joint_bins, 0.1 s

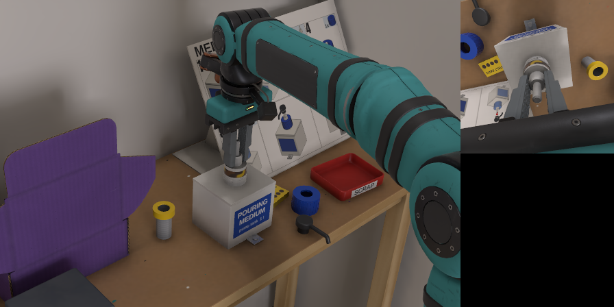R joints 28 5 95 0 80 -19, 627 -305 951, 0 1 -100, 17 99 0, 20. Camera 20 561 1639, 49 -68 -54, -79 -61 5

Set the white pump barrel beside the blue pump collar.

128 128 124 128 133 128 24
